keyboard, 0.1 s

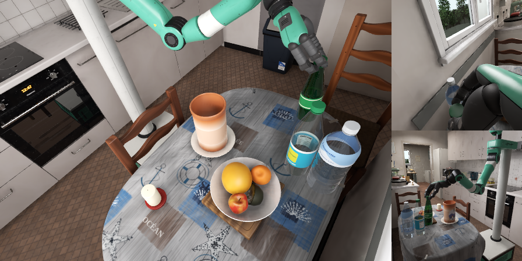R 294 383 548, 65 72 -26, -38 0 -93, 23, tips 21 35 153, 30 79 154, 5 79 154. Camera 748, -12 75 65, 99 15 0

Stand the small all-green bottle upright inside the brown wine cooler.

> a19 r11 w2 e1 x15
